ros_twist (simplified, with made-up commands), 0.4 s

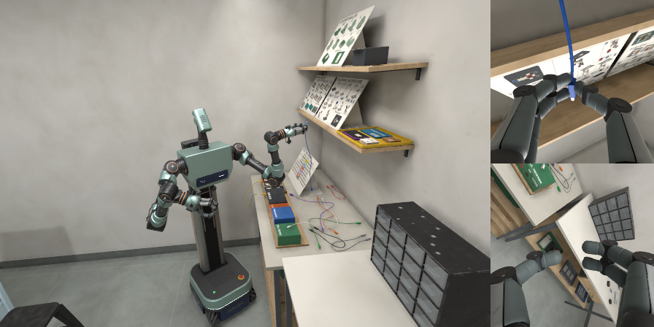R 574 -201 1174, 49 71 -51, 56 19 81, 24, tips 0 -21 129, 12 20 131, -12 20 131. L 419 529 1428, 21 96 16, -96 17 24, 2, tips 0 10 145, 12 -9 146, -12 -10 147. Base. Camera 1542 -608 1800, -80 49 -35, 54 84 -8

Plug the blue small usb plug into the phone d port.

right_twist: {linear: {x: 0.000, y: -0.017, z: -0.066}, angular: {x: 0.06, y: 0.08, z: -0.19}}
right_gripper: {position: 0.024}
right_thumb: {thumb_x: 0.000, thumb_y: 0.000, thumb_z: 0.000}
right_index: {index_x: 0.000, index_y: 0.000, index_z: 0.000}
right_middle: {middle_x: 0.000, middle_y: 0.000, middle_z: 0.000}
left_twist: {linear: {x: 0.187, y: -0.091, z: 0.028}, angular: {x: -0.07, y: 0.01, z: -0.72}}
left_gripper: {position: 0.000}
left_thumb: {thumb_x: 0.000, thumb_y: 0.008, thumb_z: 0.003}
left_index: {index_x: 0.000, index_y: -0.005, index_z: 0.003}
left_middle: {middle_x: 0.000, middle_y: -0.010, middle_z: 0.005}
cmd_vel: {linear: {x: 0.000, y: 0.000}, angular: {z: 0.000}}
